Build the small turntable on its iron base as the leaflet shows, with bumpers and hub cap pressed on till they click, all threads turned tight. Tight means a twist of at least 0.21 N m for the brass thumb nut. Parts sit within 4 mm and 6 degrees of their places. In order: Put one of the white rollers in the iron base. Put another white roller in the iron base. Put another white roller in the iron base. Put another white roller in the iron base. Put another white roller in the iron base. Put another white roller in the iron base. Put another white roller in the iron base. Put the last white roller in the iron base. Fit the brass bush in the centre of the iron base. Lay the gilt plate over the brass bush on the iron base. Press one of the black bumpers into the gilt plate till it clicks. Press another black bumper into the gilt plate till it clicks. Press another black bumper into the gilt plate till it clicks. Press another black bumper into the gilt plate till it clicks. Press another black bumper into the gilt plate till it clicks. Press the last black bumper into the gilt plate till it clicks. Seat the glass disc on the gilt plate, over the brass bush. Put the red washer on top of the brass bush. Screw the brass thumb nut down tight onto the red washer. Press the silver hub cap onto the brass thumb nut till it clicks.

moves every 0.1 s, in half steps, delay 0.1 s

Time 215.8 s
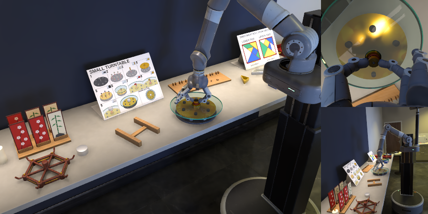C531 R543718627494600501404494527022t500474658i530606671m500520659r470607670e578556608

R500500498500608500500
R500500498500606500500i500494503r500496502
R500500498500606500500i500494503
R500500498500608500500
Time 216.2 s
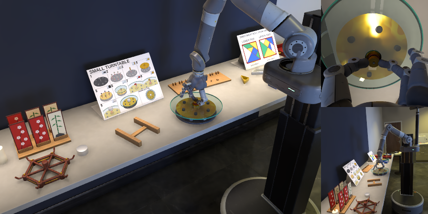C531 R544718628497600505455494589022t500474658i530599675m500520659r470599675e570556597

R500500498500608500500r500498501
R500500498500608500500
R500500498500608500500
R500500498500606500500
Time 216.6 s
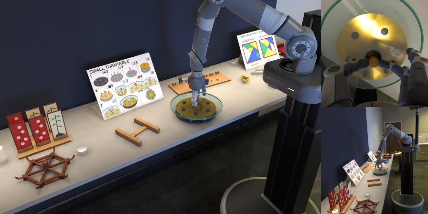C531 R544718628501600505537494593022t500474658i530595676m500520659r470598675e562560584

R499500496500608500500
R499500496500608500500
R499500496500608500500
R499500496500606500500
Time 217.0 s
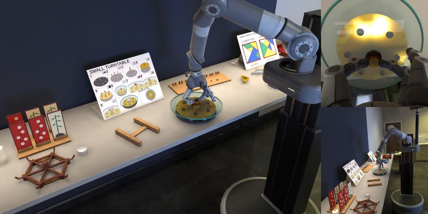C531 R544718627505600503594495535022t500474658i530595676m500520659r470597676e555567571

R499500496498608500500
R499500496498608500500
R497500496500608500500
R497500496500608500500
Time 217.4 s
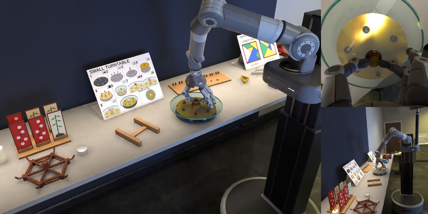C531 R544718627505600497589495454022t500474658i530595676m500520659r470597676e551575563

R497500496498608500500
R498500498498608500500
R497500496500606500500
R497500496500600500500
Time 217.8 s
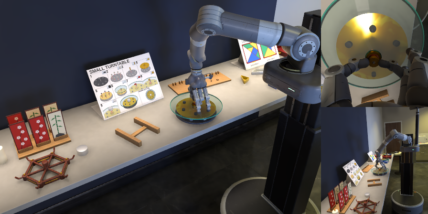C531 R544718627501600494525494403022t500474658i530595676m500520659r470597676e548582557

R498500498500562500500
hold
R500500498500502500500
hold
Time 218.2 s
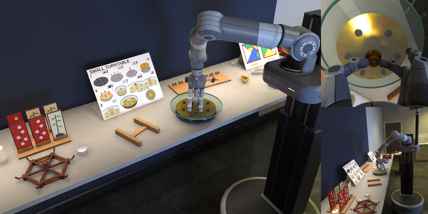C531 R544718627499600495487495401022t500474658i530595676m500520659r470597676e547586554

R500500500
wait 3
R500500498500494500500t500516491m500475486r500499500
R499500496500488500500t500507497m500489495
R499500496500482498500t500499500m500500501r500501500
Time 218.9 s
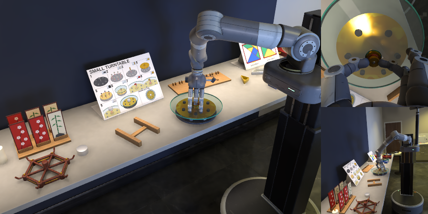C531 R544718627498600495488495401022t500474658i530595676m500520659r470597676e547586554

R500500498500476498500t500498500m500502500r500501500
R500500498500462500500t500498500m500503500
R502500500500442500500t500497499m500504499
R502500500500420500500t500496500i500512494m500506500r500511494
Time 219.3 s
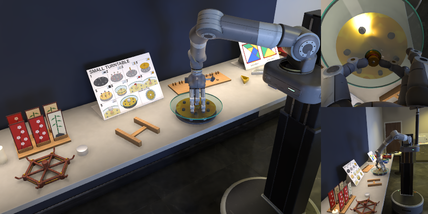C531 R544718626500600494507495400027t500471658i530595676m500522660r470598676e548584555

R502500500502400498500t500497500i500519490r500519488
R502500502502394498500t500500499i500519489r500519487
R502500502500394500500t500501500i500513491r500515488
R502500502500392500500t500502500r500510492
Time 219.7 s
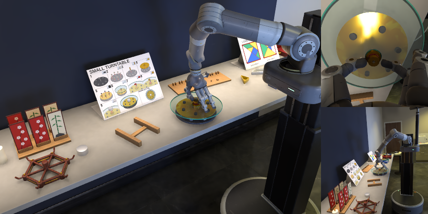C531 R544718626504600496570494429035t500468658i530612667m500527660r470614666e549579559

R502500502500394500500i500505496r500507495
R500498500500394500500i500505496
R500498502502394500500i500505496r500501499
R500500502502394500500i500505495r500501499
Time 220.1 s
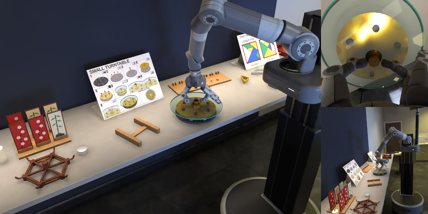C531 R544718627505600500600495504034t500470658i530619662m500528660r470624658e552572565

R500500500500392500500i500504496e524462548
R500498502500394500500i500504496
R500498502500394500500i500503497
R498500500500394500500
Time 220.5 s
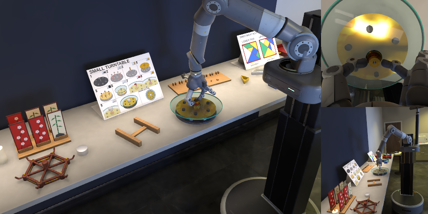C531 R544718627503600505565494576034t500470658i530620661m500528660r470623659e557564575

R498500500500394500500
R500500500500394500500i500503497
R500500500500394500500i500503497
R498498500500394500500i500503497
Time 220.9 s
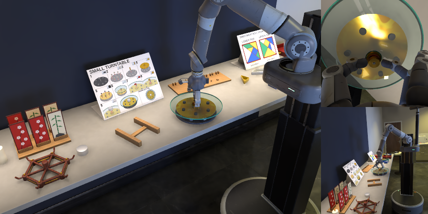C531 R544718627499600506487494599034t500470658i530619662m500528660r470623658e565558588

R500500498500394500500i500503497
R500500498500396500500i500503497
R500500498500396500500
R500498500500394500500i500505496
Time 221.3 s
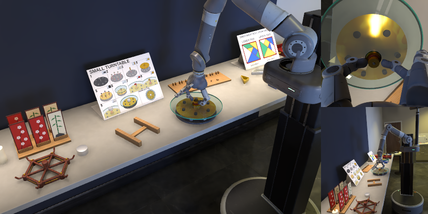C531 R543718627495600504418493558034t500470658i530616664m500528660r470623658e572556600

R500500500500394500500i500506495
R502500500500394500500
R502500498500402498500i500505496
R500500498500440500500i500505496
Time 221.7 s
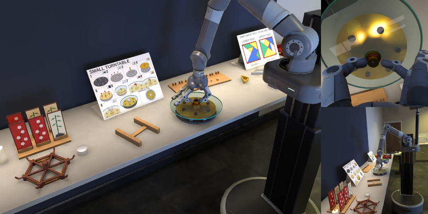C531 R543718627493600499403493479034t500470658i530619662m500528660r470623658e579556610

Ri500505496
R500500500i500503497
hold
Rm500496500
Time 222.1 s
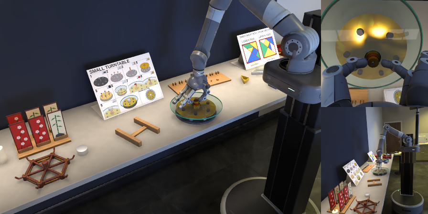C531 R543718626494600498412493454034t500470658i530623658m500528660r470623658e581557613

R500500500500504500500m500495500
R500500500500506500500m500495500
R500500500500508500500m500495500
R500498500500512500500m500495500
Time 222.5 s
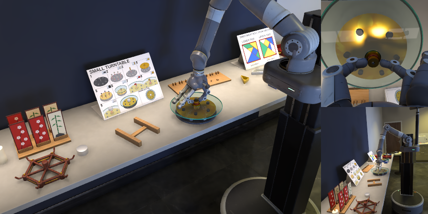C531 R543718627494600498410493456030t500470658i530624657m500523660r470623658e581557613

R500498500500522500500m500495500
R500500500500534500500t500504499i500499501m500495498r500501499
R500500500500566500500t500512495i500494505m500484491r500498502
R500500502500596500500t500518491i500493506m500475483r500494505
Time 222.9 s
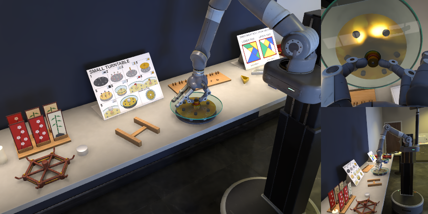C531 R543718627493600499404493472026t500470658i530624657m500520661r470623658e580557611

R500500502500608500500t500519490i500492506m500472481r500491507
R500500502500610500500t500520490i500492506m500471482r500491507
R502498502500610500500i500492506r500494504
R502498500500610500500i500492505r500497502
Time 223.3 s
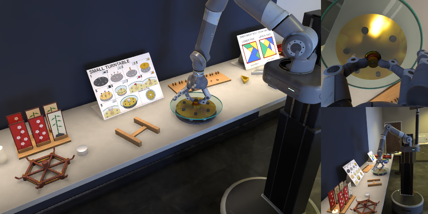C531 R543718627494600503413494549023t500473657i530615664m500519659r470612668e573556602

R502500500500608500500i500492505
R504500499500608500500i500492505
R504500499500610500500i500492505
R504500497500610500500i500492505r500502498
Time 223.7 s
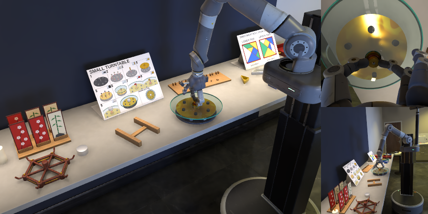C531 R543718628499600506479494598022t500474658i530606671m500520659r470606672e565558589

R504500497500610500500
R503500495500608500500
R503500495500608500500
R501500494500610500500e476534452
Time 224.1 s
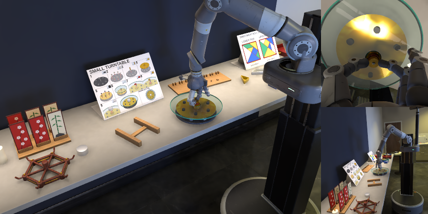C531 R544718628503600505560494580022t500474658i530598675m500520660r470602674e557564575

R501500494500610500500
R501502494500610500500
R499502494500608500500
R498500492500608500500
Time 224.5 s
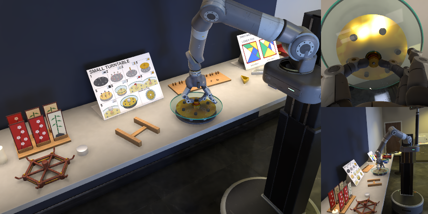C531 R544718627506600501600494507022t500474658i530598675m500520660r470602674e552572565

R498500492498610502500
R497502495498610502500
R497502495500610500500
R495500495500608500500
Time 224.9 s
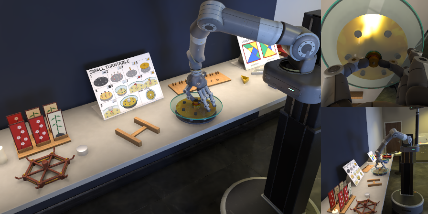C531 R545718627503600496571495430022t500474658i530598675m500520660r470602674e549580559

R495502495498608500500
R495502495498602500500
R495502497500562500500
R495502497500520500500
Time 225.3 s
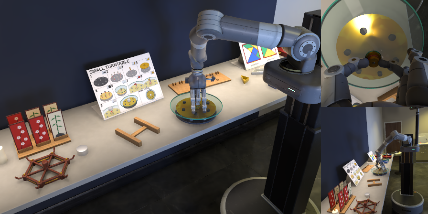C531 R544718626499600494496494400022t500474658i530598675m500520660r470602674e547586554

hold
hold
R500500500500500500500
hold
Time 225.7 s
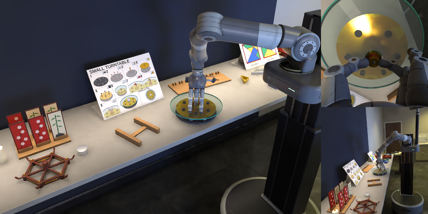C531 R544718626498600495486495401022t500474658i530598675m500520660r470602674e547587553

hold
hold
R500500500500500500500
hold
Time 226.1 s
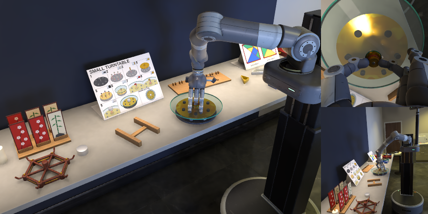C531 R544718626498600495485495401022t500474658i530598675m500520660r470602674e547587553

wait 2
Rt500517491r500506497
R498500498500492498500t500509496m500485493r500503498
R496500499499484496500t500499500m500499500r500499500
R496502499500480498500t500498500m500501500r500496503
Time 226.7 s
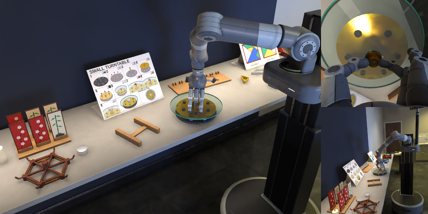C531 R544718626498600495486495401022t500474658i530598675m500520660r470605672e547587553

R498502498500476500500t500497500m500502500r500499501
R502502498500460498500t500497499m500503499
R504502499500442498500t500496500i500509495m500506499r500507495
R504500499500420498500t500496500i500515491r500514490
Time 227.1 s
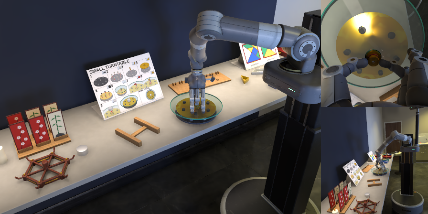C531 R544718626500600495507495400028t500471658i530598675m500523660r470603673e548585554

R502500500500402500500t500499500i500519487r500511492
R500500502500394500500t500501500i500517488r500517487
R502500502500394500500t500502500i500512491
R502500500502394500500i500507494r500509493
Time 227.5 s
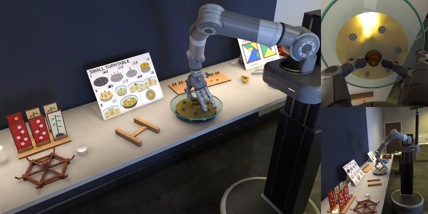C531 R544718627504600496570495429036t500468658i530617663m500528660r470612667e549580558

R502500500502394500500i500503497r500505496
R500498500500394498500i500502498r500505496
R500498502500394498500r500505496
R500500502500394500500i500505496
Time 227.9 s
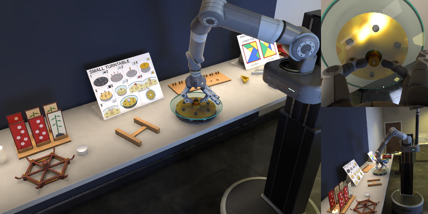C531 R544718627506600500600494503034t500470658i530621660m500528660r470621660e552573564

R500500502500394500500
R500498502500394500500i500502498
R500500500500394500500
R498500500500394500500
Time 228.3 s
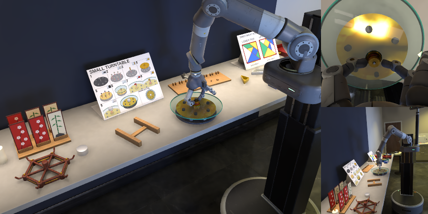C531 R544718627504600505565494575034t500470658i530625657m500528660r470624657e556566573

R498498500500394500500
R500498500500396500500
R500500500500396500500
R498500500500394500500
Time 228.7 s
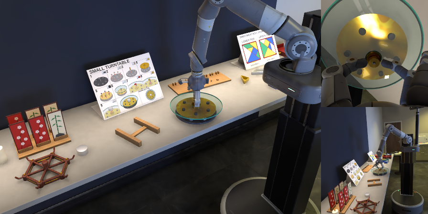C531 R544718627499600506489494599034t500470658i530624657m500528660r470625657e563559586

R500500498500394500500
R500500498500396500500
R500498500498396500500
R500500500498394500500
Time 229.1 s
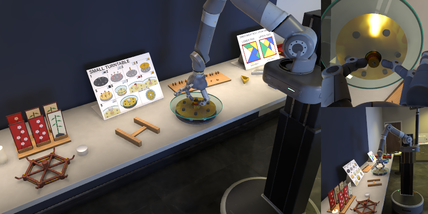C531 R543718627495600505420493559034t500470658i530624657m500528660r470625657e571557598

R500500500500396500500
R502500498500396500500
R502500498500402500500
R502500500500440500500
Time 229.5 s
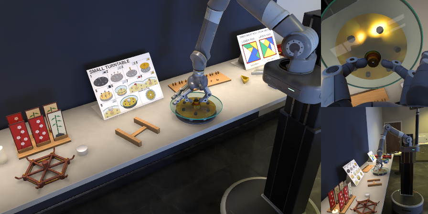C531 R543718627494600499402493481034t500470658i530624657m500528660r470625657e578557609

hold
hold
hold
R500500500500504500500t500504500m500496500
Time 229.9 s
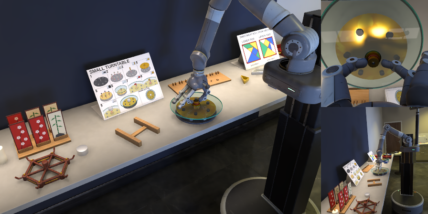C531 R543718626494600498411494456034t500470658i530624657m500528660r470625657e581557612

R500500500500508500500t500505500
R500500500500510500500m500496500
R498500500500512500500t500498500m500496500
R498500498500520500500t500498500m500496501
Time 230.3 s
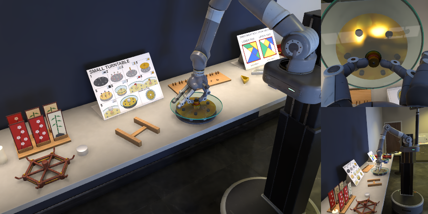C531 R543718627494600498408494460028t500473658i530624657m500524660r470625657e580557612

R498500498500534500500m500496501
R500500500500566500500t500504498m500496498r500499501
R500500502500596500500t500512495i500495504m500486492r500495504
R500500502500608500500t500518492i500493506m500476485r500493506
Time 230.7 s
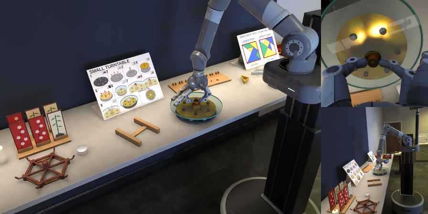C531 R543718627493600500401493490027t500471658i530624657m500521660r470625657e578557608

R500500500500610500500t500519491i500492506m500473483r500493506
R502498500500608500500t500519491i500492506m500472484r500492506
R502498500500608500500t500520490i500492506r500492506
R502500500500608500500t500519490i500492505m500472483r500492506
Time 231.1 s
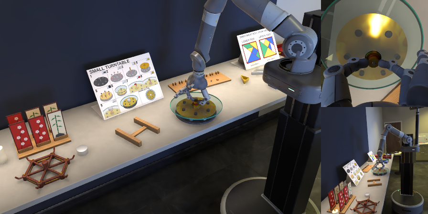C531 R543718627495600504427494568022t500474657i530616664m500520659r470617664e571557598

R502500500500608500500i500492505r500492505
R502500500500610500500i500492505r500492505
R502500500500608500500i500492505
R502500498500608500500i500492505r500494503
